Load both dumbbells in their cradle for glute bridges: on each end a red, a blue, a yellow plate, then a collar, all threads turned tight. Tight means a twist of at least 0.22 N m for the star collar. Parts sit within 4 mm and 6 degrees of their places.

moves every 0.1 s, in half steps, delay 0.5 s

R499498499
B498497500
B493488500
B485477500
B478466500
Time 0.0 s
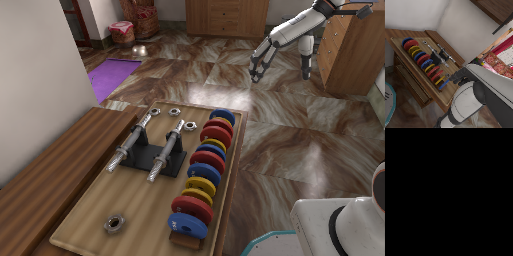C540 R569585410500600500400500499137t521485675i530648677m506649678r482650673l460647646e591491317

B473458500
B470453501
B468450501
B468450500
B470452500
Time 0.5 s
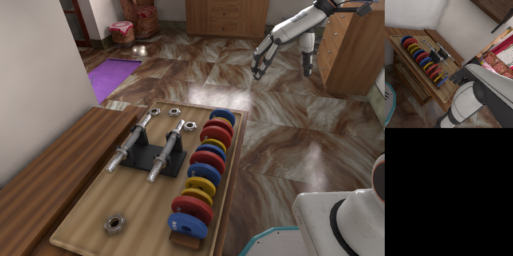C540 R576585421501600500400501499137t521485675i530648677m506649678r482650673l460647646e597491326

B473457500
B478465500
B483474500
B490485501
hold
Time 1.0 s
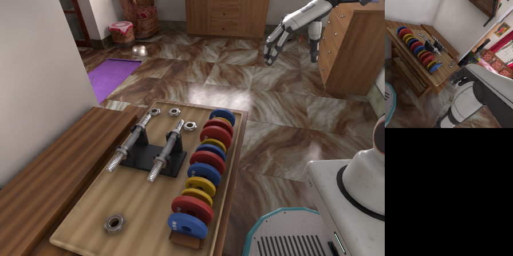C540 R591585447500600500400500499137t521485675i530648677m506649678r482650673l460647646e614491353

hold
R497500497
hold
hold
hold
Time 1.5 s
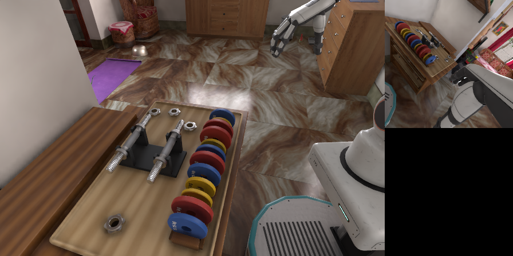C540 R598585458500600500400500498137t521484675i530648677m506649678r482650673l460647646e622491365

hold
R499500499
R499506499e500506500
R499516499e500516500
R500524497e500526500
R500532497e500534500
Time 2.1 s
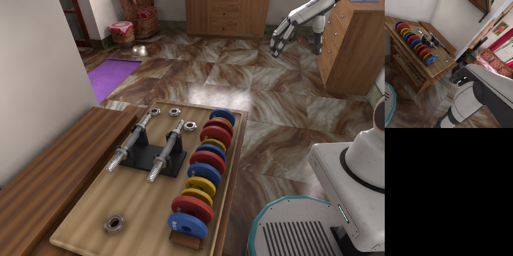C540 R598585458500600500400500498137t521484675i530648677m506649678r482650673l460647646e622491365

R499540499e500540500
R499548499e500542503
R499548499e500542503
R500542497e500540500
R500538497e500540500
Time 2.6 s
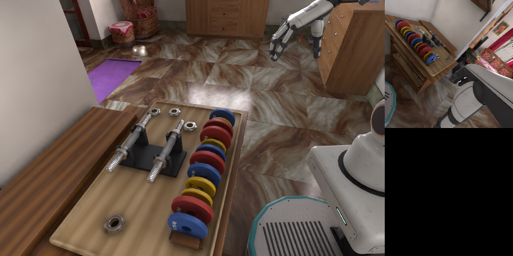C540 R598592458500600500400500498137t521484675i530648677m506649678r482650673l460647646e622496366

R500538497e500540500
R499540499e500540500
R499538499e500542500
R499538499e500542500
R499542499e500542500
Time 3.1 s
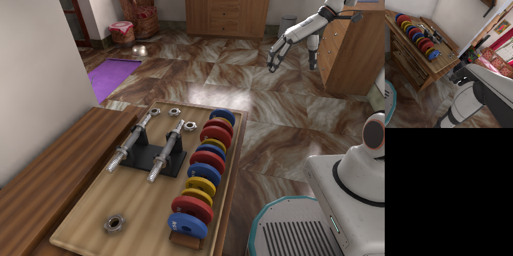C540 R598604458500600500400500498137t521484675i530648677m506649678r482650673l460647646e622507366

R499540499e500542500
R500540497e500542500
R500540497e500542500
R499540499e500542500
R499538499e500540500
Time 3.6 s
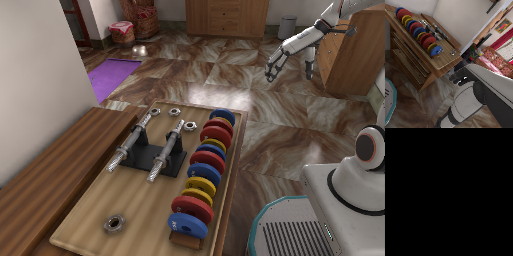C540 R598616459500600500400500498137t521484675i530648677m506649678r482650673l460647646e622519366

R499540499e500540500
R501540499e500540500
R500540497e500540500
R499536499e500540500
R499538499e500542500
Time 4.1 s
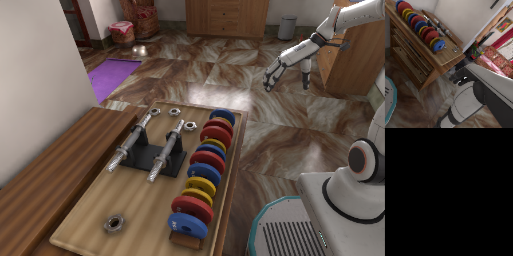C540 R598627458500600500400500498137t521484675i530648677m506649678r482650673l460647646e622530366

R499540499e500542500
R499540499e500540500
R500538500e500540500
R500534500e500540500
R500528497e500540497
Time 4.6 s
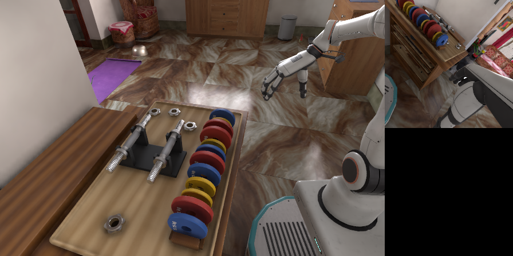C540 R598637458500600500400500498137t521484675i530648677m506649678r482650673l460647646e622541366

R500518497e499530496
R499510499e499516499
hold
hold
hold
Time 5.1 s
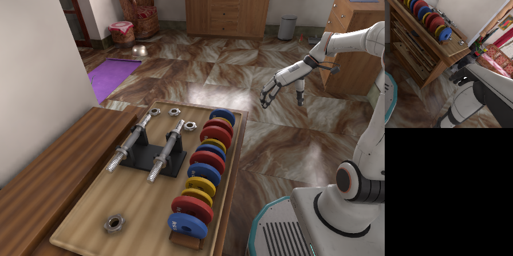C540 R598647458500600500400500498137t521484675i530648677m506649678r482650673l460647646e622552366

hold
R500482500t500505501i500495501m500494500r500495500l500496502
R501462499t500511501i500489501m500489500r500489500l500492504
R500436497t500511501i500488501m500488500r500488500
R497420497t500506500i500496500m500495500r500495500
R492410494t500504500i500496500m500495500r500495500l501497502
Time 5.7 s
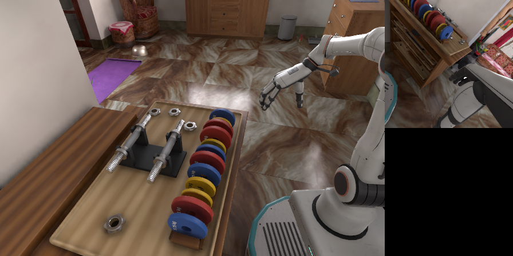C540 R598648458500600500400500498137t521485675i530648677m506649678r482650673l460647646e622554365

R484418485499502499500t500508501m500498500l501497502
R461440470499504499500t500502500i500499500r500498500l500504498
R439464455499506501500t500505500i500499500m500499500r500499500l500501499
R424478445499508501500t500498500l500499501
R420482440500510500500t500498500i500499500
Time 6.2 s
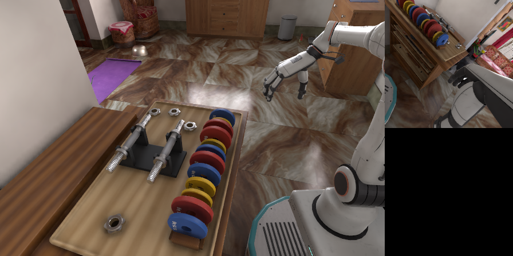C540 R598631458500600500400500498119t522497677i530637678m506637678r482638673l460639650e621553361

R417482438501510501500m500499500
R419482439500508503500
R419484439500508503500
R419484439500508503500
R417484438500510503500
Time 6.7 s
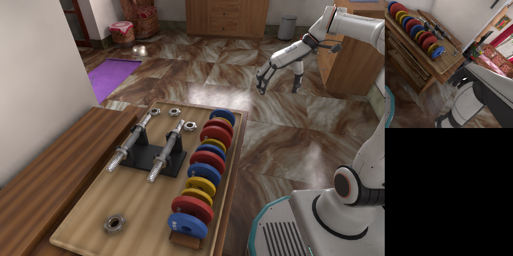C540 R581620446501600500400501505113t521500677i530633678m506635678r482635673l461636652e619552346

R417484440500510503500
R419484439500508503500
R419484439500508503500
R417482440500508503500
R417484440500510503500
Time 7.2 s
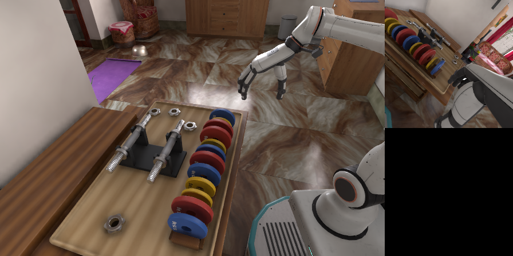C540 R556615428501600500401501515114t521499677i530634678m506634678r482635673l461636651e623552332

R417484440501510504500
R417484438501508504500
R423490443500508503500
R434502452500506503500
R454518469500504503500
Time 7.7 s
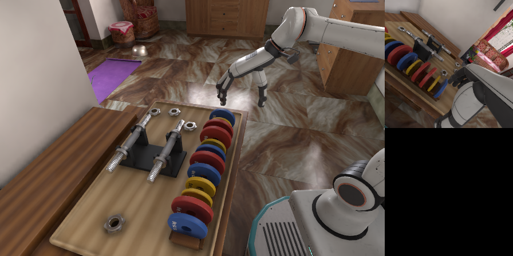C540 R536611414502600500403502523114t521499677i530634678m506634678r482635673l461636651e631553329

R477528484
R492522494
R499508499
hold
hold
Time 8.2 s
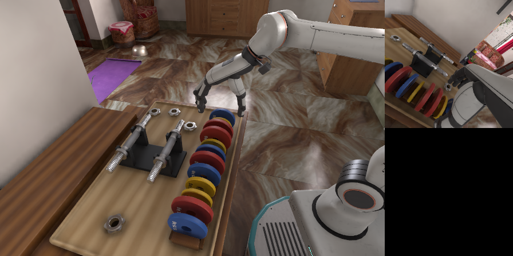C540 R517610400501600501404501529114t521499677i530634678m506634678r482635673l461636651e633553334

Rt510493501i500501500m500504500r500504500l500502499
hold
Rt508490499m500504500
Rt502492498l500500501
hold
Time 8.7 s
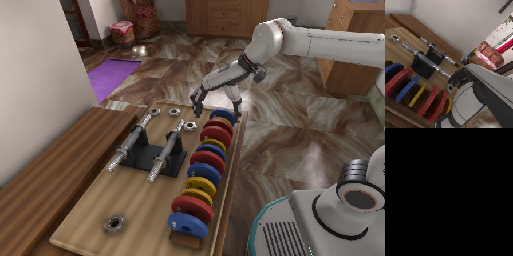C540 R516613399500600500404500529114t521499677i530634678m506634678r482635673l461636651e633553334

Rl500501500
Rl500502499
hold
hold
R503522506
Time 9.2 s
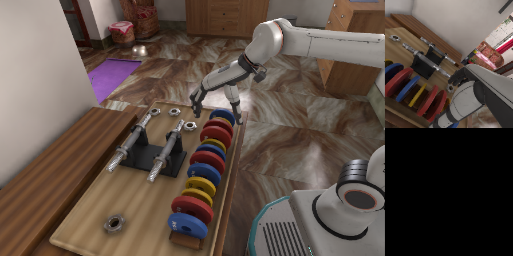C540 R516613399500600500404500529130t531485676i530634678m506638678r482639673l461637651e633553334

R504548510
R502568511
R503576509
R503570506
R501556501
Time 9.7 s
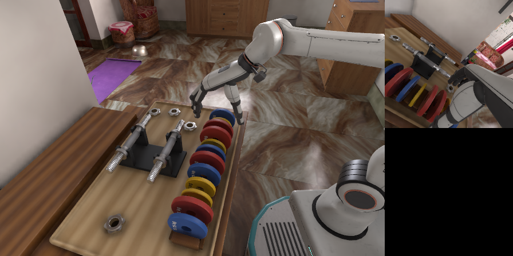C540 R516615399500600500404500529131t531485676i530634678m506638678r482639673l461640650e633553334

R500532500
hold
hold
Rt500501500
hold
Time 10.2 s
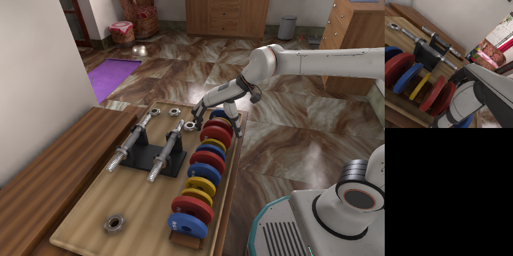C540 R517634401501600500404501529131t531485676i530634678m506638678r482639673l461640650e631553335

Rt501507501i500487501
Rt500523503i501485501
Rt500526503i501485501
Rt499530502i500486500
Rt499535500i500486500
Rt498535500
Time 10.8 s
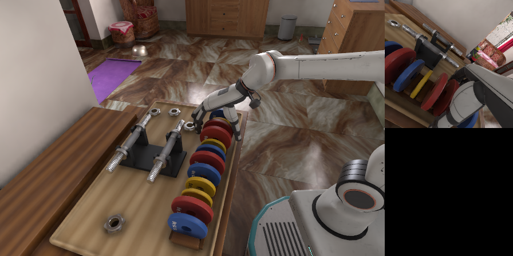C540 R517635401500600500404500529130t531486676i530634678m506638678r482639673l461640650e631553335

Rt498535499
Rt498534499
Rt501534499
Rt503533499i499482500
hold
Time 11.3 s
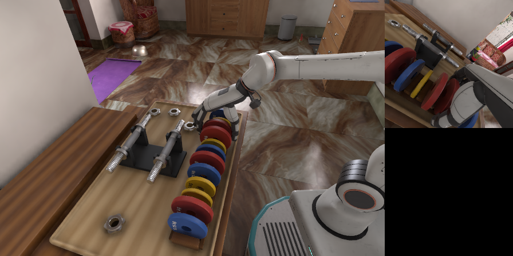C540 R517635401500600500404500529108t530503678i531625679m506638678r482639673l461640650e632553335

hold
hold
hold
hold
R497490503
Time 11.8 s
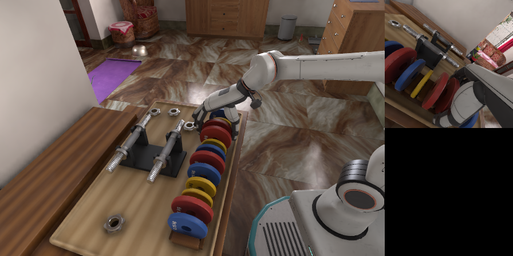C540 R517635401500600500404500529106t529505678i532627679m506638678r482639673l461640650e632553334

R497476503
R496452501
R496432501
R490418507t507528499
R477424513499500501500t509528499
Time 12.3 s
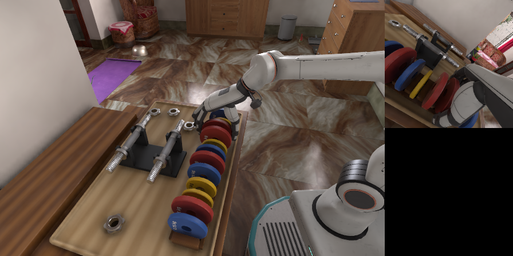C540 R517634401501600500404501529106t530506678i532628679m506638678r482639673l461640650e632553334

R452446525t510528498
R428468537t504528499
R415480544t498528499
R412482546t492528499
R411482548
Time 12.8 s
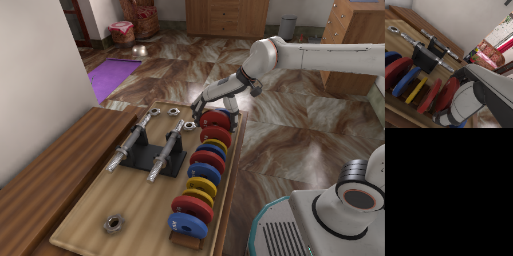C540 R514619403500600500404500529104t535509678i532631678m506638678r482639673l461640650e630553336

R411482548
R409482546
R411482545
R411482548
R411486545
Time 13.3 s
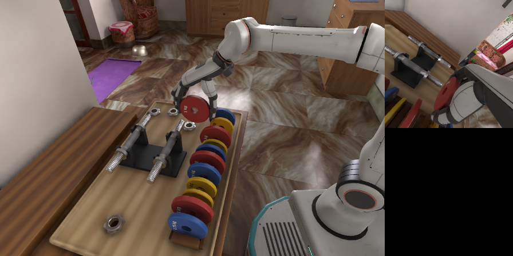C540 R494615413502600500404502529104t533510678i531631678m506638678r482639673l461640650e609552351

R422500531
R437518515
R455540498
R474554483
R487550477
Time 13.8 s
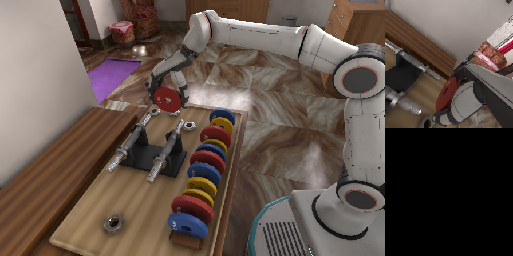C540 R467613428502600500404502529104t530510679i532632678m506638678r482639673l461640650e585562366

R495534480
R500512489
hold
R503488497
hold
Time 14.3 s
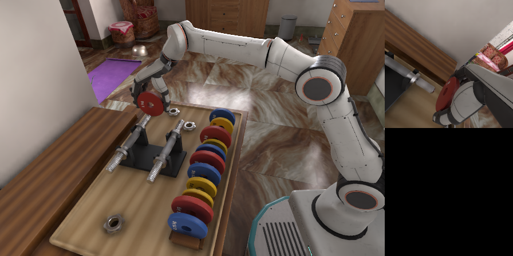C540 R456625427502600500404502529104t530510679i532632678m506638678r482639673l461640650e577567369

R503492497
R504494493499504501500
R508498488499506501500
R505496485
R499494484500502500500
